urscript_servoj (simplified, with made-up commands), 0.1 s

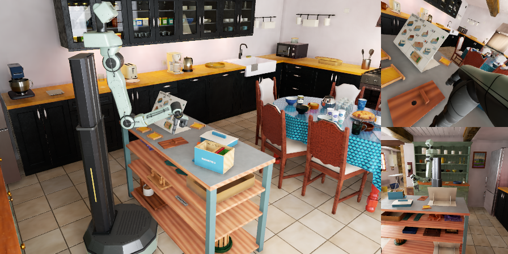R joints 1 3 109 39 -98 -45, 475 140 150, -18 14 -97, 51 86 2, 77, tips 19 -11 148, 20 119 150, 8 52 90, -13 48 80. Torso joints 822. Base. Camera 554 -1878 1007, 1 92 -39, 100 -1 -1
servoj([0.0151, 0.0557, 1.9008, 0.6874, -1.7171, -0.7847])
rq_move(84)
set_thumb([0.019, -0.011, 0.148])
set_index([0.020, 0.119, 0.150])
set_middle([0.008, 0.052, 0.090])
set_ring([-0.013, 0.048, 0.080])
set_torso([0.822])
set_base([0.000, 0.000, 0.0000])

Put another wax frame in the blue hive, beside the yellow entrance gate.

servoj([-0.1071, 0.0602, 1.8609, 0.7160, -1.7833, -0.8787])
set_thumb([0.019, -0.010, 0.149])
set_index([0.020, 0.122, 0.149])
set_ring([-0.013, 0.049, 0.080])
set_base([0.000, 0.000, 0.0004])
